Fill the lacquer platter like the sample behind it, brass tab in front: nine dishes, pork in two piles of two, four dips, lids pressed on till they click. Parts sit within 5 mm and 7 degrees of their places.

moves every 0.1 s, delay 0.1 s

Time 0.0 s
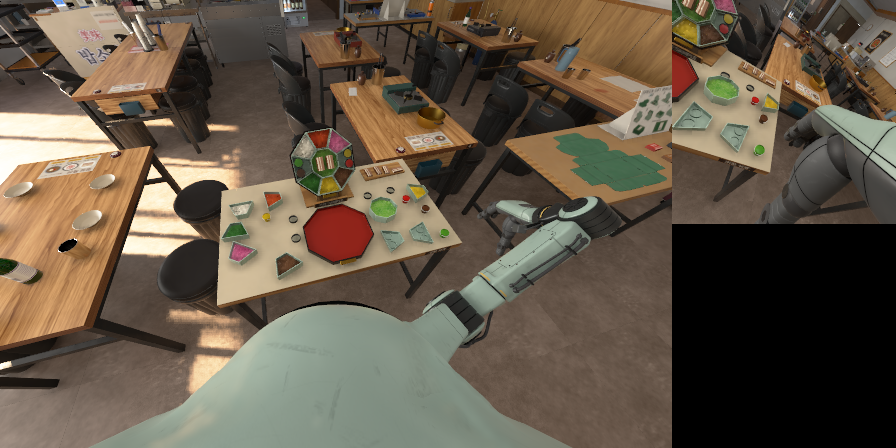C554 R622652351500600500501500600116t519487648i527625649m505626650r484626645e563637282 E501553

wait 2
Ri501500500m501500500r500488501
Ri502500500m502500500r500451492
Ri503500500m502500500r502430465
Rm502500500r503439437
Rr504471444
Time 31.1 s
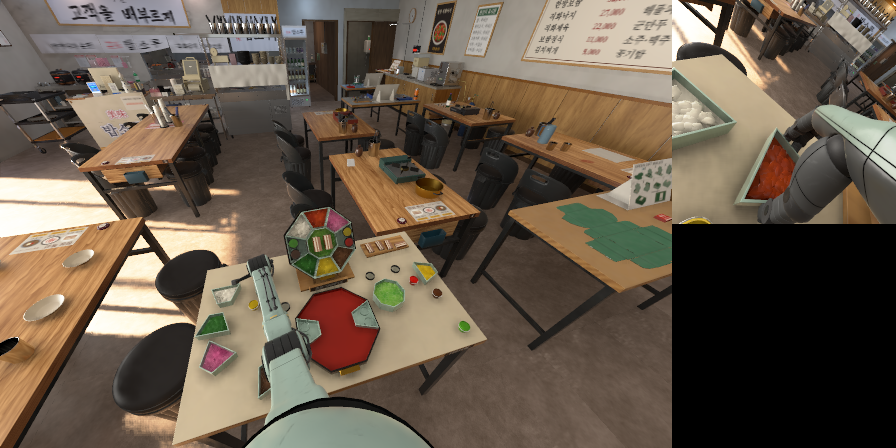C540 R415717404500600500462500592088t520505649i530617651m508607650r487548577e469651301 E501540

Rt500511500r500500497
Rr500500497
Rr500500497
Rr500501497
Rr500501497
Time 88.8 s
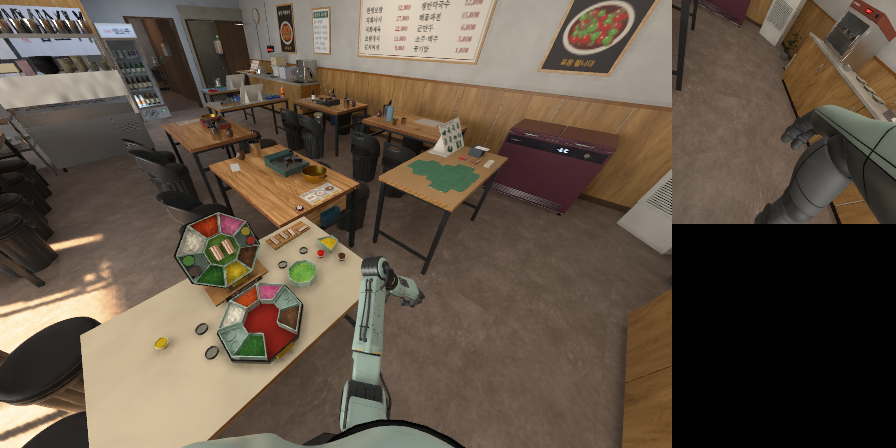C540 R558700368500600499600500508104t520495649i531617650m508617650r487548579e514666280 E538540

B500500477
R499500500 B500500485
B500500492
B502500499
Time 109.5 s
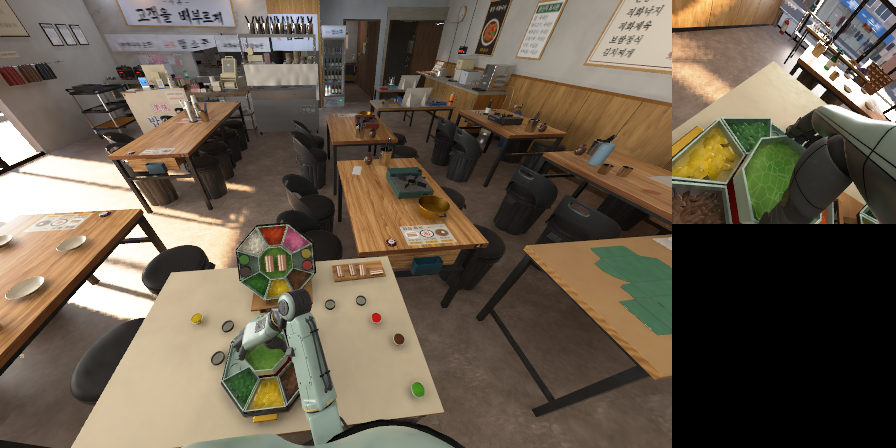C540 R441698321501600499400501491116t520483646i527628648m505628649r484627645e499674256 E538540

hold
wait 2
R502504502
R503509503
R502513502
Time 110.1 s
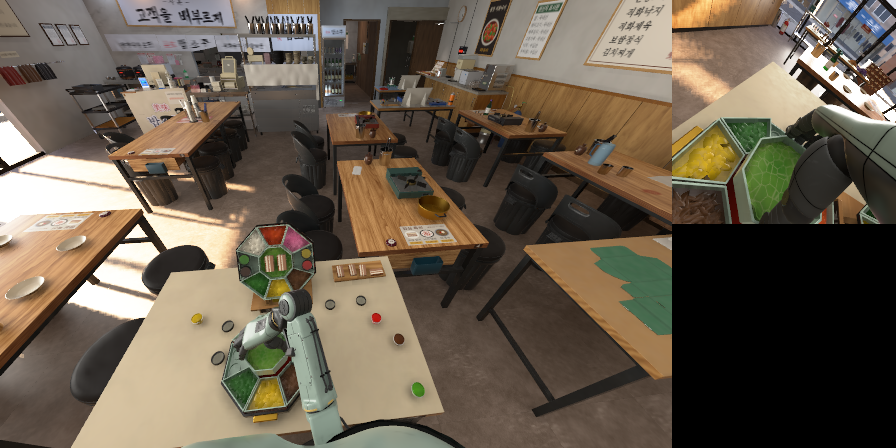C540 R442699322501600499400501491116t519483645i527628648m505628649r484627645e499674255 E538540

R501515501
R501517500
R500516500
R500513499
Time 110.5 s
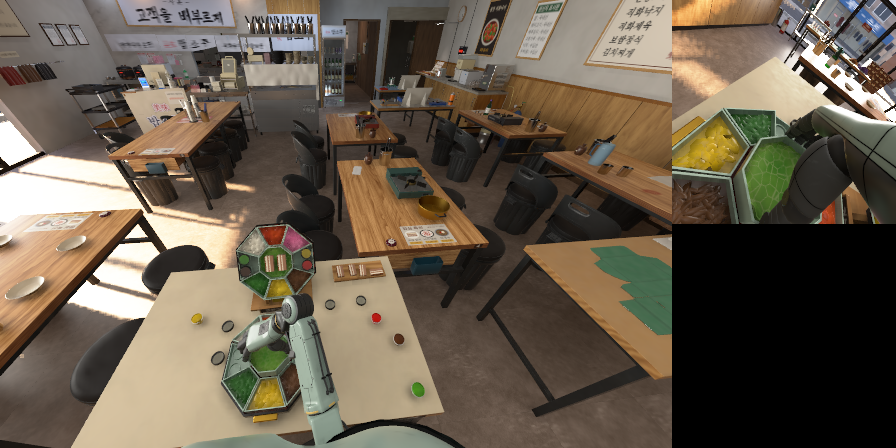C540 R442706322501600499400501491116t519483645i527628648m505628649r484627645e500674253 E538540

R500509499
R500506500
R500503500
hold
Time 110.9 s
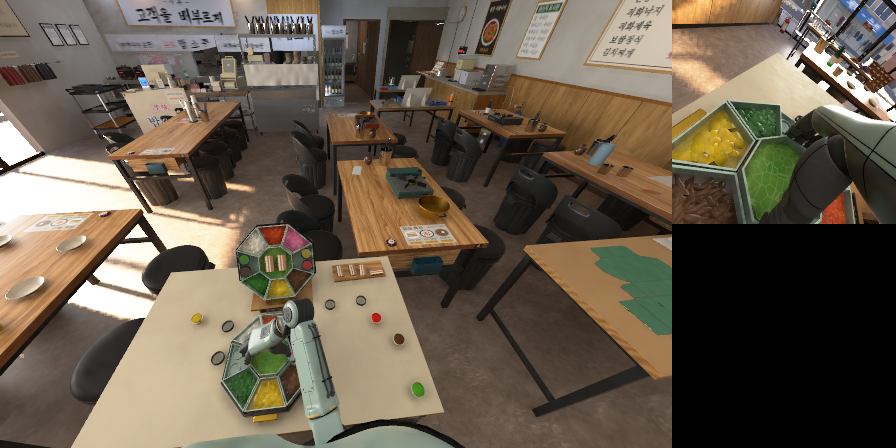C540 R442710322501600499400501491116t519483645i527628648m505628649r484627645e500674253 E538540

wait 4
R500501500t499506501i500494502m500498500r500498501
Rt501500500i500499500m500499500r500499500
Rt500499500i500501500m500501500r500501500
Rt500499499i500501499m500501499r500501499
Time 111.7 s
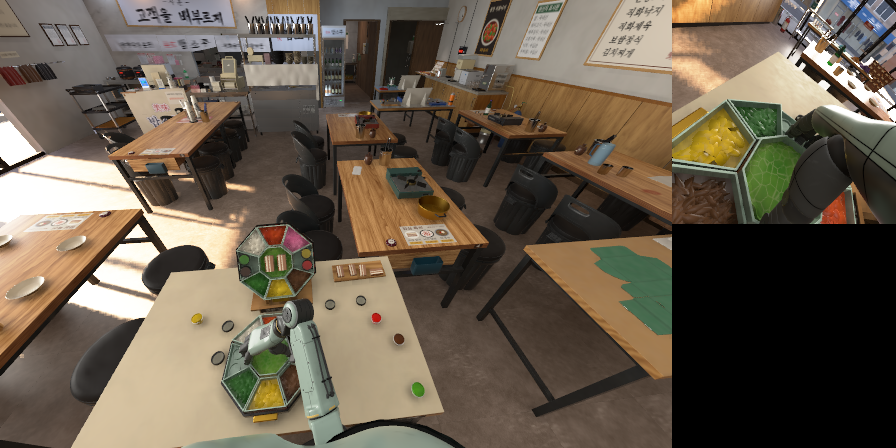C540 R442711322501600500400501491116t520481645i527629647m505628649r484628644e500674253 E538540

Rt500500499
Rt500500499i500503498m500502499r500502499
Rt500496497i500506496m500505497r500505497
Rt499493495i500506494m500509495r500509494
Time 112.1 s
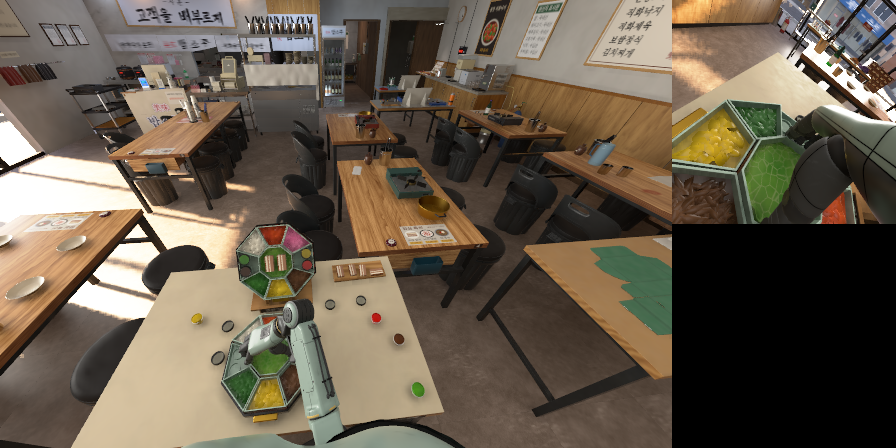C540 R442711322500600500400500491116t520479643i527630647m505631647r484630643e500674252 E538540

Rt498492494i500513489m500509494r500509494
Rt499496497i500511492m500506496
Rt501500500i500505497
hold
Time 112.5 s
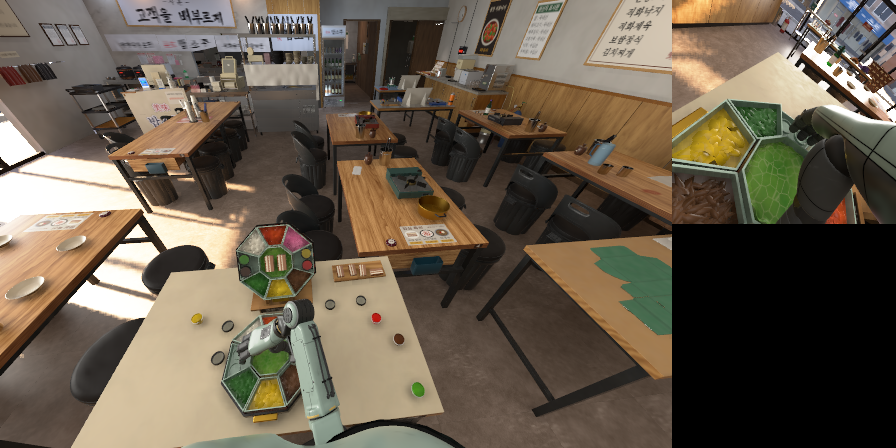C540 R442711322501600500400500491116t518473639i527642639m505639641r484639637e501674252 E538540

hold
hold
R500496500
R501491500
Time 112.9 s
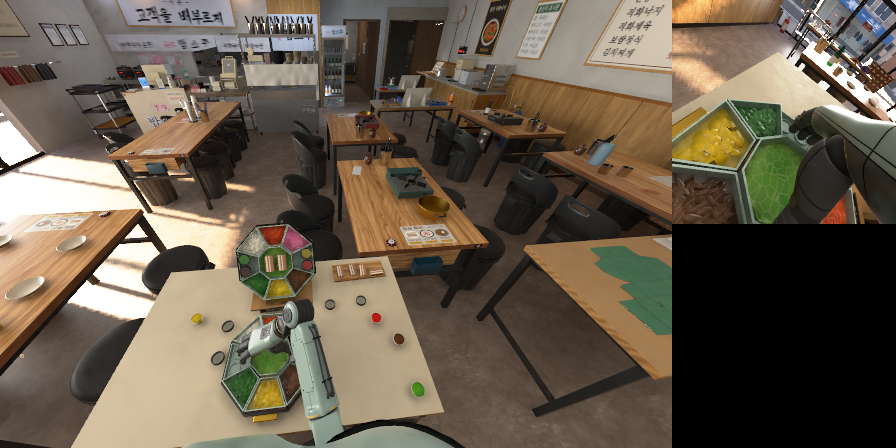C540 R442710322501600500400501491116t520474640i527639640m505639641r484639637e500674252 E538540

R500485500
R500482500
R500488500
hold
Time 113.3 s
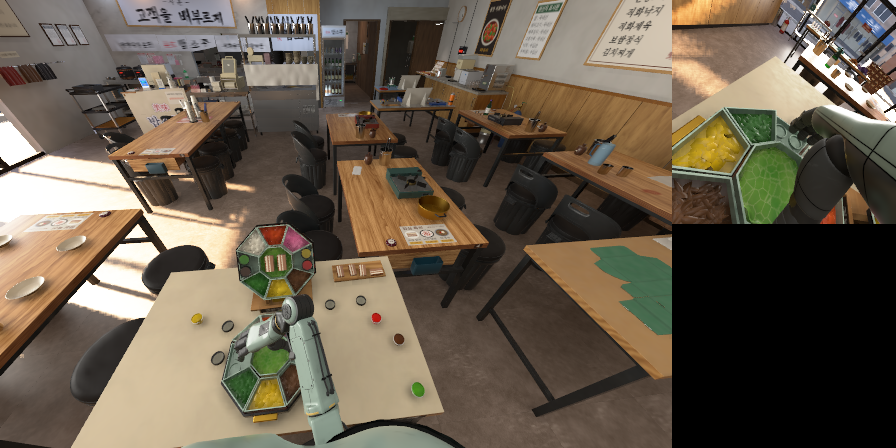C540 R442704322500600500400500491116t520474640i527639640m505639641r484639637e500674254 E538540

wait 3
Ri500499501m500498500
Rt500503502i498496503m500480503r499490503
Rt500507505i495491506m501439490r499451501
Rt502511507i493488507m502422463r501417473
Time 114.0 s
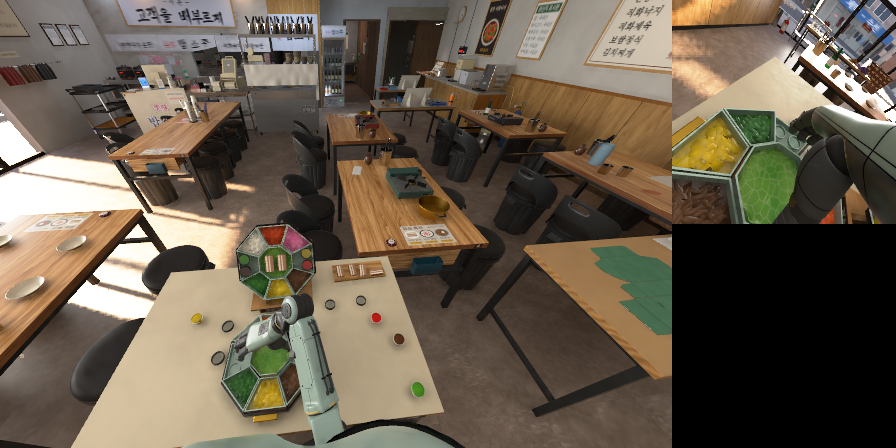C540 R442704322501600500400501491116t519476641i525636643m505614643r483624641e500674254 E538540

Rt501511506i495489505m503438449r502426449
Rt500508504i497493503m502472464r503459445
Rm501493485
Rm500498493r501498488
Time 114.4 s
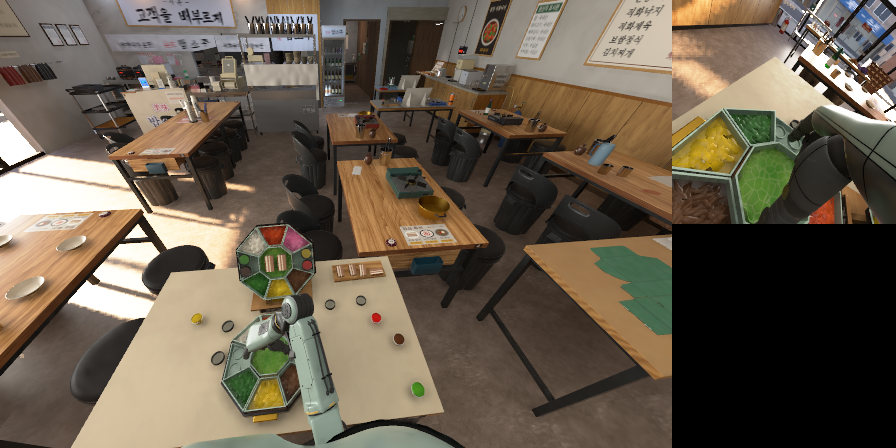C540 R442704322501600500400500491085t520486647i520626648m508553596r486549588e500674254 E538540

Rr500500495
R504499503500502500500t500505501i500497501
R510499509500505500500t500508501i500494501
R518499516500510500500t500511501i500490501
